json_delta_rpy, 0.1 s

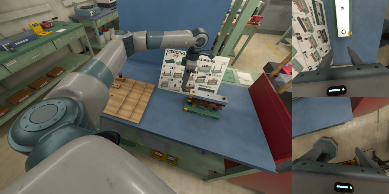R 439 -283 233, 0 0 -100, 0 -100 0, 128. L 662 232 177, 0 0 -100, -90 -44 0, 61. Base. Head 42 48. Camera 114 52 637, 49 45 -75, 67 -74 0

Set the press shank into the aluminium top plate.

{"left": {"position": {"x": -6.6, "y": 23.2, "z": -1.6}, "rotation": {"roll": -0.1, "pitch": -0.3, "yaw": 0.8}}}
